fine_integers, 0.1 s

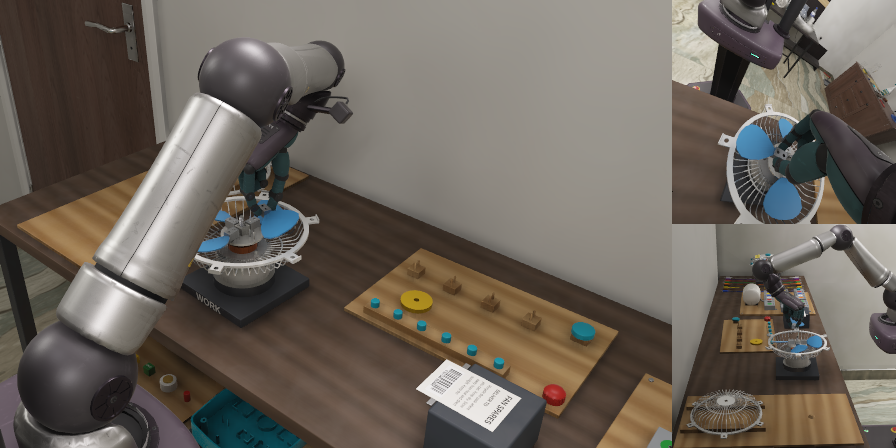R 501 172 176, -2 -3 -100, -96 28 1, 2, tips 16 35 124, 16 59 125, 6 45 63, -10 42 56, -22 42 51. Base. Camera -205 -542 751, 67 53 -52, 64 -77 3
50116,17157,17627,18728,-24845,141,184,1553,3491,12410,1611,5882,12499,648,4469,6293,-1039,4209,5607,-2197,4184,5055,0,0,0

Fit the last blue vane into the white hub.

49054,19079,15649,21168,-22691,132,0,1703,4671,12057,1778,4776,12105,645,4469,6281,-1059,4230,5587,-2159,4183,5047,5,18,1
